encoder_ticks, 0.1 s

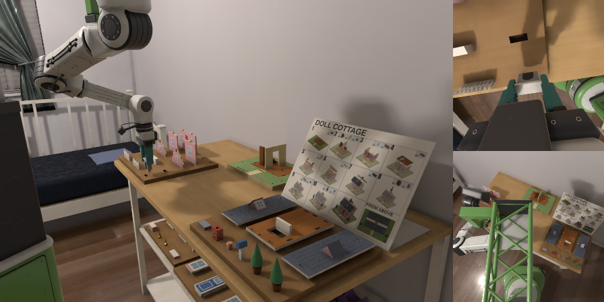R joints -99 74 119 104 -65 -67 11, 586 249 887, 0 0 -100, -43 -90 0, 45. Torso joints 573. Base. Camera -341 -763 1314, 79 53 -29, 55 -84 -3
918,2887,3406,3235,1310,1282,2170,45,573,0,0,2048

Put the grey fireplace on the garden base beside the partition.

971,2886,3374,3276,1310,1236,2093,35,574,0,0,2048
